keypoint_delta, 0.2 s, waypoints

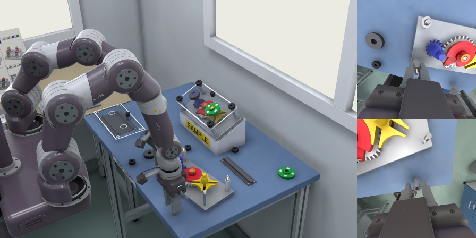R -61 957 1017, 0 100 0, 51 0 -86, 29. L -101 942 1204, 1 100 0, 64 -1 -77, 17. Base. Camera 998, -2 54 84, 100 4 0

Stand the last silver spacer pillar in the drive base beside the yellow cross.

R500500500515500475486500525 L500501500490499513511499487 B500500500
